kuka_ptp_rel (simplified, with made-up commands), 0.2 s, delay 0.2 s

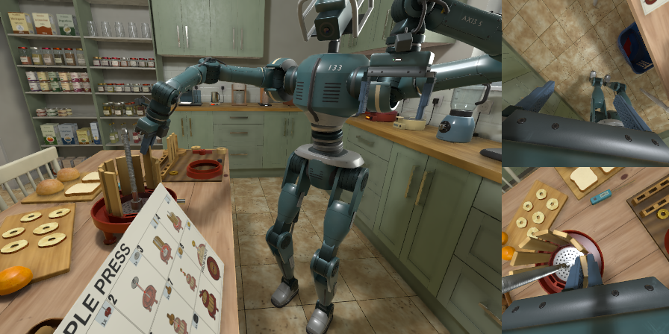R joints 98 32 -114 65 -103 77 -82, 631 -335 247, 22 -40 -89, -88 -48 0, 10. L joints 126 73 -97 122 114 -107 52, 329 307 420, 0 0 -100, 0 -100 0, 110. Torso joints 466. Base. Camera 960 465 490, -68 -64 -35, -69 72 2

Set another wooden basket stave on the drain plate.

R: PTP_REL {A1 -0.62, A2 -0.16, A3 -0.10, A4 -0.33, A5 -0.22, A6 -0.54, A7 0.16}
R: GRIP(0.0)
